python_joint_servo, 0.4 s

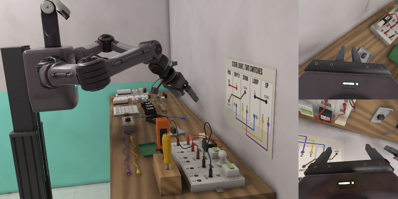R joints 97 59 -85 105 -60 -8 108, 614 -185 249, 59 31 -75, -46 89 0, 110. L joints 113 44 -125 89 -26 12 -79, 671 140 189, 50 -49 -72, -70 -72 0, 22. Torso joints 693. Base. Camera 300 -1407 546, 12 96 -23, 99 -14 -5
right.servo_j([1.688, 1.021, -1.482, 1.828, -1.048, -0.131, 1.879])
right.gripper.move(0.110)
left.servo_j([1.967, 0.759, -2.173, 1.554, -0.459, 0.218, -1.380])
left.gripper.move(0.022)
torso.move(0.693)
base.move(0.000, 0.000, 0.000)

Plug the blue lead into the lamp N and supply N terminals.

right.servo_j([1.688, 1.023, -1.482, 1.828, -1.047, -0.130, 1.878])
left.servo_j([1.967, 0.758, -2.173, 1.554, -0.460, 0.217, -1.379])
base.move(0.000, 0.105, 0.002)
